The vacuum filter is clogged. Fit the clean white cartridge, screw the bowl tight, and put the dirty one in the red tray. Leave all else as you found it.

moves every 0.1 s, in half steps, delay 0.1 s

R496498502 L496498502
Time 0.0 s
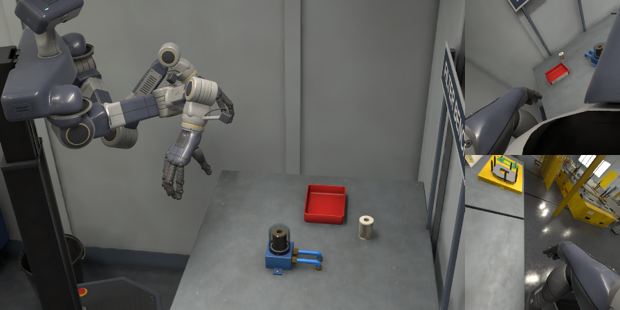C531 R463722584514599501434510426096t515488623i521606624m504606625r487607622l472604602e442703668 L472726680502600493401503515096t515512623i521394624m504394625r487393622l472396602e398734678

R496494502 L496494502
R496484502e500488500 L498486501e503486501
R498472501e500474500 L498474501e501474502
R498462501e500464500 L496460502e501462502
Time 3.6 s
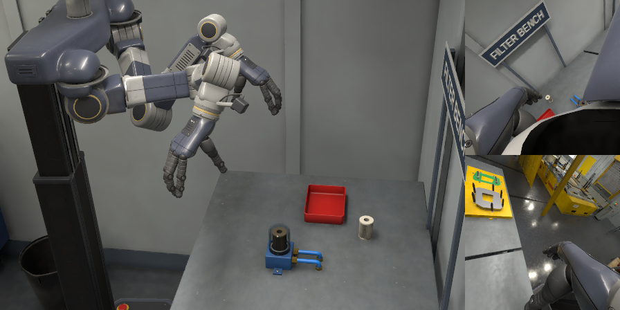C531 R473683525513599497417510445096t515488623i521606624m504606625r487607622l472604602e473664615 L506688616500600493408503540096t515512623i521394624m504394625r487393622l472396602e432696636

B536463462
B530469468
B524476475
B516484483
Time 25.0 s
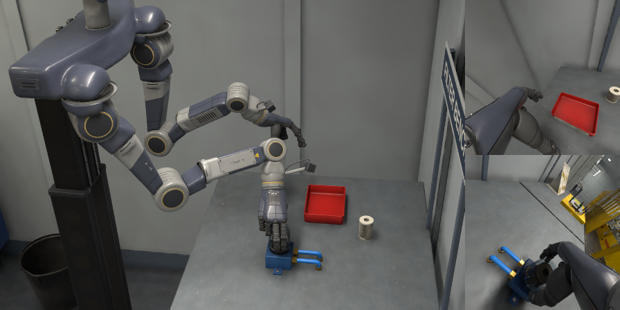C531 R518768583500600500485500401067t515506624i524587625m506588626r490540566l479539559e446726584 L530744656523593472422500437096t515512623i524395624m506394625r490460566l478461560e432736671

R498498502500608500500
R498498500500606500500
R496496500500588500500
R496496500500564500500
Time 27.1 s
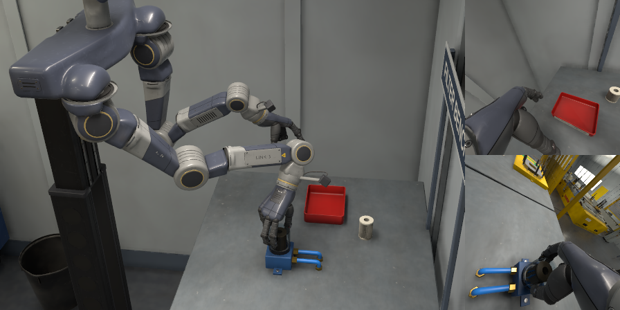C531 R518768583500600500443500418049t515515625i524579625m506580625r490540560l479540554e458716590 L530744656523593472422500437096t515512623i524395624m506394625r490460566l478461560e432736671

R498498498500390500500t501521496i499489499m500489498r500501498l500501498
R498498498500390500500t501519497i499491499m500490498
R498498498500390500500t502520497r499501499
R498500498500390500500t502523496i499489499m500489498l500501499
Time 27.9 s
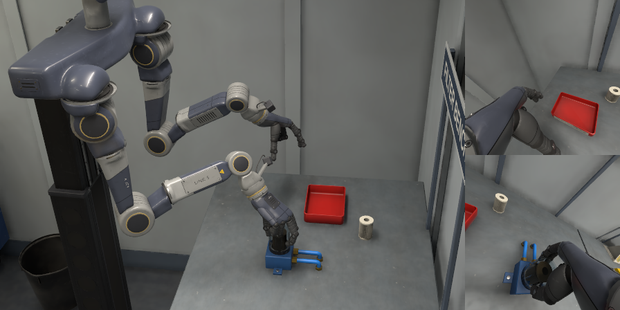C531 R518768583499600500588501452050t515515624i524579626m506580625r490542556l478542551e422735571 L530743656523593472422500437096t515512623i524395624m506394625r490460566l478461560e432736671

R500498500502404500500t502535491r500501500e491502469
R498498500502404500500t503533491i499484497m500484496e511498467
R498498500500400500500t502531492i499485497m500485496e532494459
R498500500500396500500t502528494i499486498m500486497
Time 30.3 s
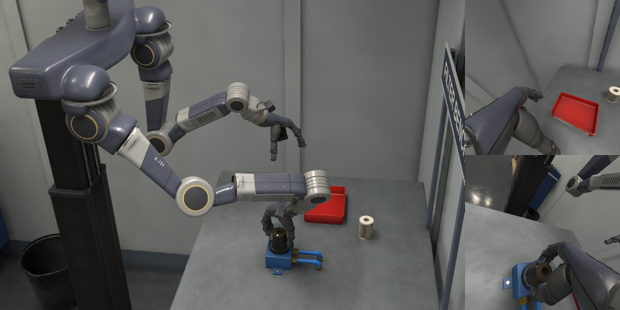C531 R518768583500600500432500574056t515512624i524582625m505583625r490543556l478542551e465710553 L530744656523593472422500437096t515512623i524395624m506394625r490460566l478461560e432737671

Rt500495500i500503500m501503500r500497505l501497504
Rt500499500r500499506l501499505
Rr500500504
R498498500500510500500r500500504l500500503
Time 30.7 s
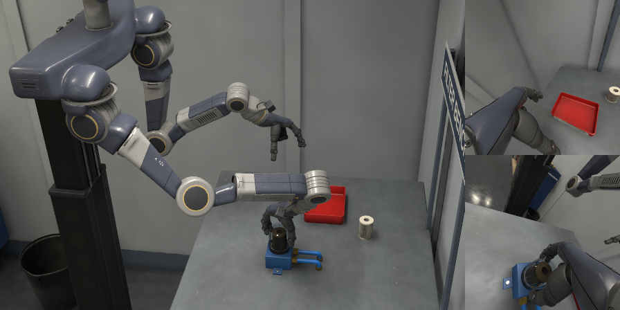C531 R518768583500600500432500574067t515505624i524588625m506588625r490540561l479539555e466710553 L530744656523593472422500437096t515512623i524395624m506394625r490460566l478461560e432737671

R498500500500534500500r500500502l500499502
R496500500500562500500r500500502l500500502e451540474
R496500500500588500500r500500502
R496498498500604500500l501500501
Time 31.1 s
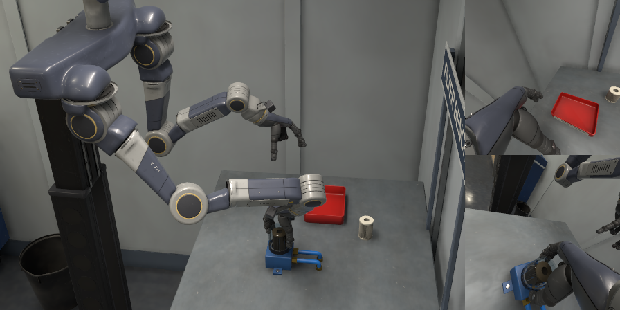C531 R518768583500600500453500588067t515506624i524588625m506588625r490541565l478539558e460715550 L530744656522593472422500437096t515512623i524395624m506394625r490460566l478461560e432737671

R496498498500610500500
R498498500500610500500
R498498502498610500500
R498500502498608500500
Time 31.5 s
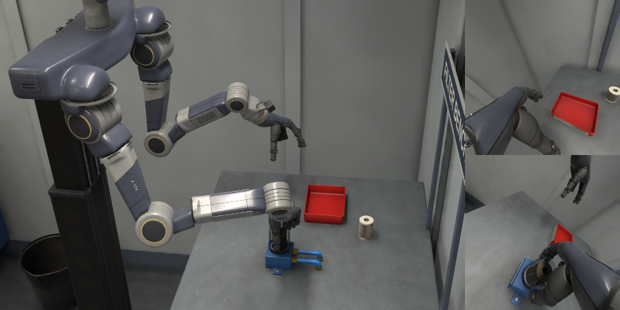C531 R518768583499600500532500595067t515506624i524588625m506588625r490540566l479539559e438729552 L530743656523593472422500437096t515512623i524395624m506394625r490460566l478461560e432737671

R498500502500606498500
R498498502500602498500
R498498502498598500500e459508540
R500500502498596500500e479504538
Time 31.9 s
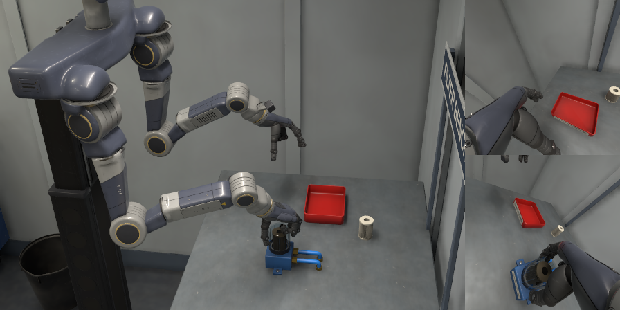C531 R518767583500600501591500542067t515506624i524588625m506588625r490540566l479539559e421736561 L530743656523593472422500437096t515512623i524395624m506394625r490460566l478461560e432737671

R500502502498598500500e497502532
R498500502498600500500e519498532
R498500504498602500500
R498500504498606500500
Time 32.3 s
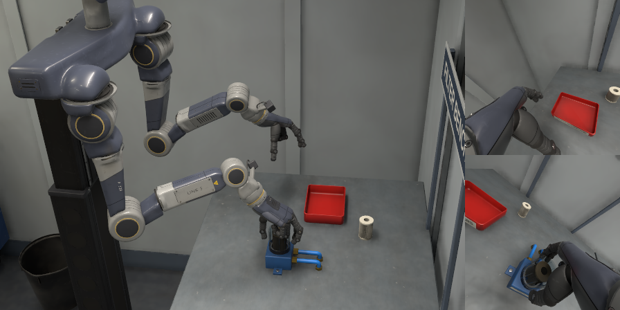C531 R518767583500600501595501469067t515506624i524588625m506588625r490540566l479539559e420736569 L530743656523593472422500437096t515512623i524395624m506394625r490460566l478461560e432736671

R500500502498610500500
R500498504498610502500
R498498504498610502500
R496498504498610502500
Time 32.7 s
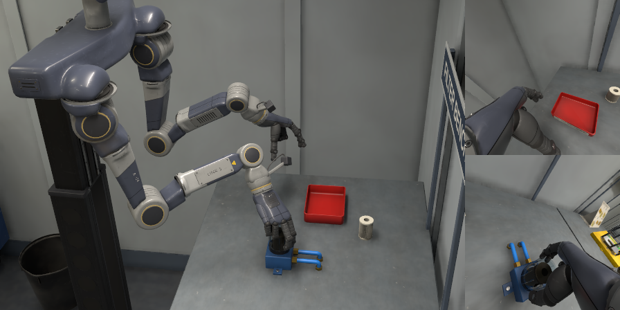C531 R518768583501600501541500409067t515506624i524588625m506588625r490540566l479539559e435732577 L530744656523593472422500437096t515512623i524395624m506394625r490460566l478461560e432736671

R496496504500610502500
R496496502500610502500
R498496502500610502500
R498498500500608502500
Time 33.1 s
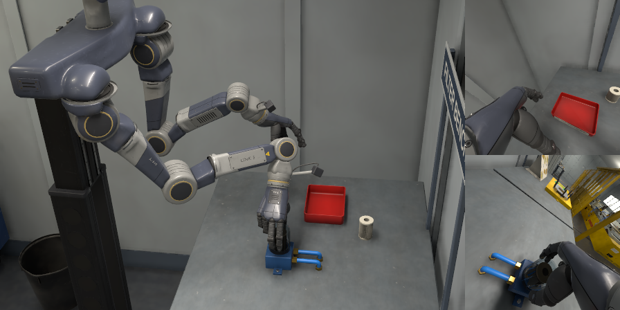C531 R518768583501600500460500409067t515506624i524588625m506588625r490540566l479539559e454720588 L530744656523593472422500437096t515512623i524395624m506394625r490460566l478461560e432736671

R496498500500592500500
R496496500500570500500
R496496498500540500500
hold
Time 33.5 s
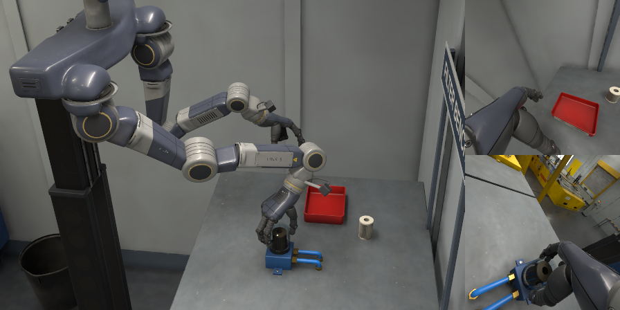C531 R518768583500600500410500456067t515506624i524588625m506588625r490540566l479539559e468706589 L530744656523593472422500437096t515512623i524395624m506394625r490460566l478461560e432736671

R496498498500502500500
hold
Rt500502500i500498500m500497500
Rt500511500i500489500m500489500
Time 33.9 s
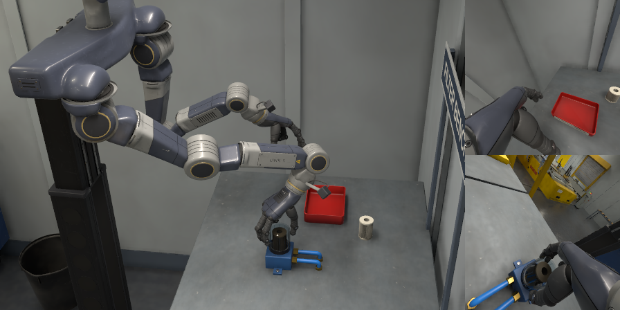C531 R518767583499600500408499462067t515506624i524588625m506588625r490540566l479539559e469705588 L530744656523593472422500437096t515512623i524395624m506394625r490460566l478461560e432736671

Rt500512500i500488500m500488500
Rt500503500i499499500m500499500
Rt501514498i499494499m500495498r500500498l500500499
Rt503531493i498486498m499487496r500500497l500500497
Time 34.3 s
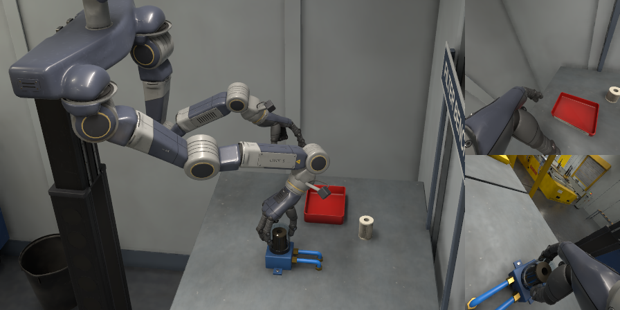C531 R518767583500600500408499461054t515512625i524581626m506581626r490540566l479539559e469705588 L530744656523593472422500437096t515512623i524395624m506394625r490460566l478461560e432736671

R498500500500498500500t504542488i498479496m499480494l501500497
R498498498500480500500r500500497
R496498498500454498500t504542486i498476495m500478493r500500497l501501497
R496498498500426498500t503540487m500478494
